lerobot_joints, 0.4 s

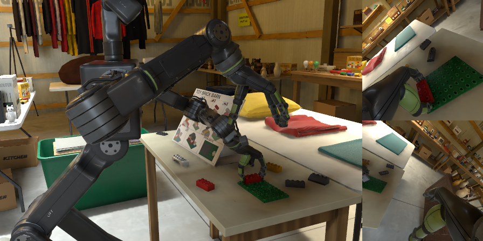R joints 90 93 -60 122 -92 83 -151, 374 -399 310, 0 0 -100, 100 0 0, 96, tips 15 -12 123, 21 106 124, 4 106 125, -13 107 122, -28 104 102. L joints 62 1 -86 86 25 -96 97, 476 -74 25, 1 -2 -100, -96 -27 -1, 57, tips 14 -11 124, 23 -83 125, 5 -83 124, -10 -43 56, -22 -42 51. Torso joints 350. Base. Camera 131 -1120 496, 9 97 -23, 99 -10 -3
{"right_j1.pos": 90.0, "right_j2.pos": 93.3, "right_j3.pos": -60.4, "right_j4.pos": 121.9, "right_j5.pos": -92.3, "right_j6.pos": 82.7, "right_j7.pos": -150.7, "right_grip.pos": 100, "right_thumb_x.pos": 14.9, "right_thumb_y.pos": -12.0, "right_thumb_z.pos": 123.1, "right_index_x.pos": 21.1, "right_index_y.pos": 105.7, "right_index_z.pos": 124.2, "right_middle_x.pos": 3.9, "right_middle_y.pos": 106.3, "right_middle_z.pos": 125.3, "right_ring_x.pos": -12.5, "right_ring_y.pos": 106.7, "right_ring_z.pos": 121.6, "right_little_x.pos": -28.2, "right_little_y.pos": 104.4, "right_little_z.pos": 102.2, "left_j1.pos": 62.0, "left_j2.pos": 1.3, "left_j3.pos": -85.7, "left_j4.pos": 86.4, "left_j5.pos": 24.8, "left_j6.pos": -95.9, "left_j7.pos": 97.2, "left_grip.pos": 60, "left_thumb_x.pos": 14.3, "left_thumb_y.pos": -11.0, "left_thumb_z.pos": 123.8, "left_index_x.pos": 22.9, "left_index_y.pos": -83.5, "left_index_z.pos": 125.1, "left_middle_x.pos": 5.5, "left_middle_y.pos": -83.2, "left_middle_z.pos": 124.3, "left_ring_x.pos": -10.0, "left_ring_y.pos": -43.1, "left_ring_z.pos": 55.7, "left_little_x.pos": -22.0, "left_little_y.pos": -42.0, "left_little_z.pos": 51.1, "t1.pos": 350.2, "forward.pos": 0.0, "left.pos": 0.0, "turn_left.pos": 0.0}

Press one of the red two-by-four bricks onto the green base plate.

{"right_j1.pos": 90.1, "right_j2.pos": 93.1, "right_j3.pos": -60.3, "right_j4.pos": 122.0, "right_j5.pos": -92.3, "right_j6.pos": 83.0, "right_j7.pos": -150.5, "right_grip.pos": 100, "right_thumb_x.pos": 14.9, "right_thumb_y.pos": -12.0, "right_thumb_z.pos": 123.1, "right_index_x.pos": 21.1, "right_index_y.pos": 105.6, "right_index_z.pos": 124.3, "right_middle_x.pos": 3.9, "right_middle_y.pos": 106.3, "right_middle_z.pos": 125.3, "right_ring_x.pos": -12.6, "right_ring_y.pos": 106.7, "right_ring_z.pos": 121.6, "right_little_x.pos": -28.2, "right_little_y.pos": 104.3, "right_little_z.pos": 102.2, "left_j1.pos": 62.2, "left_j2.pos": 1.5, "left_j3.pos": -85.1, "left_j4.pos": 87.1, "left_j5.pos": 25.6, "left_j6.pos": -96.9, "left_j7.pos": 96.7, "left_grip.pos": 67, "left_thumb_x.pos": 14.4, "left_thumb_y.pos": -6.3, "left_thumb_z.pos": 123.9, "left_index_x.pos": 23.2, "left_index_y.pos": -88.0, "left_index_z.pos": 125.1, "left_middle_x.pos": 5.5, "left_middle_y.pos": -87.8, "left_middle_z.pos": 124.6, "left_ring_x.pos": -10.3, "left_ring_y.pos": -42.5, "left_ring_z.pos": 55.7, "left_little_x.pos": -21.6, "left_little_y.pos": -42.0, "left_little_z.pos": 51.2, "t1.pos": 350.0, "forward.pos": 0.0, "left.pos": 0.1, "turn_left.pos": 0.0}
